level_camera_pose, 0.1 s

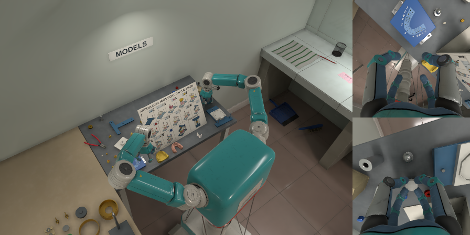R 224 1443 1357, 1 100 -1, -42 0 -91, 21, tips 0 -17 123, 17 0 123, 0 18 123, -17 0 122. L -148 1341 847, 0 100 0, -58 1 81, 61, tips 0 37 124, 37 0 123, 0 -37 123, -38 0 123. Base. Camera 1474, 1 77 64, 100 -2 0
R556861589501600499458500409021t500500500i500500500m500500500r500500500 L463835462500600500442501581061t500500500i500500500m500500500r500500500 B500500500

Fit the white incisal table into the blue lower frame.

R562857584501600499463500407006t500506498i492500496m500491496r508500496 L463835462500600500442500581062t500500499
